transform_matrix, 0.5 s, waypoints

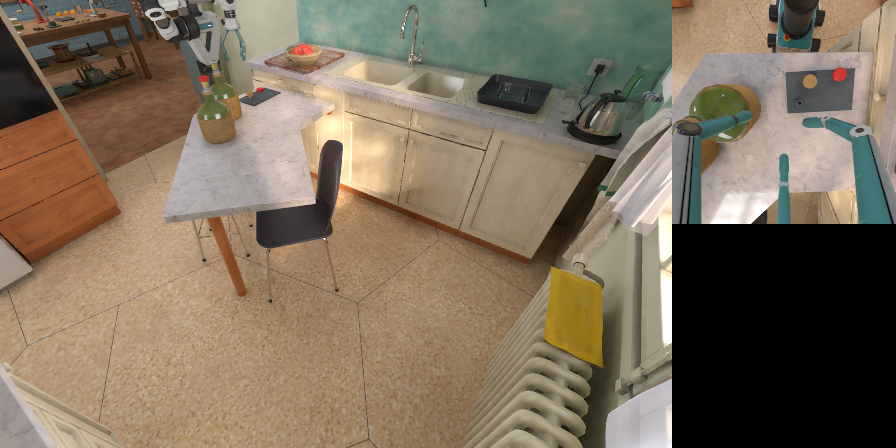R 475 -34 1056, 0 0 -100, 41 91 0, 79, tips 0 -61 199, 34 19 199, -34 19 199. Base. Camera 2306 -1116 1639, -51 52 -69, 72 69 -2
matrix: -0.911 0.413 0.002 0.475 0.413 0.911 0.000 -0.034 -0.002 0.001 -1.000 1.056; gripper: 0.079; thumb: 0.000 -0.061 0.199; index: 0.034 0.019 0.199; middle: -0.034 0.019 0.199
base: 0.000 0.000 0.000

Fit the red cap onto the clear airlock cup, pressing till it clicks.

matrix: -0.911 0.413 0.001 0.414 0.413 0.911 0.013 0.060 0.004 0.012 -1.000 0.966; gripper: 0.063; thumb: 0.000 -0.045 0.199; index: 0.029 0.016 0.198; middle: -0.028 0.016 0.198
